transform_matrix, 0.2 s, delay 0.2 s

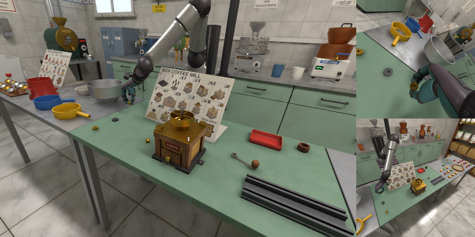R 469 -197 86, 0 0 -100, 4 -100 0, 18, tips 14 30 124, 24 62 126, 7 64 125, -9 41 59, -20 39 53. Base. Camera 1068 461 419, -78 -44 -45, -51 86 4
matrix: 0.999 0.036 0.001 0.469 0.036 -0.999 -0.003 -0.197 0.001 0.003 -1.000 0.086; gripper: 0.018; thumb: 0.014 0.030 0.124; index: 0.024 0.062 0.126; middle: 0.007 0.064 0.125; ring: -0.009 0.041 0.059; little: -0.020 0.039 0.053
base: 0.000 0.000 0.000

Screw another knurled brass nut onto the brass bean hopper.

matrix: 0.936 0.351 0.000 0.494 0.351 -0.936 0.006 -0.084 0.002 -0.006 -1.000 0.134; gripper: 0.004; thumb: 0.015 0.038 0.122; index: 0.023 0.058 0.125; middle: 0.007 0.061 0.124; ring: -0.010 0.041 0.059
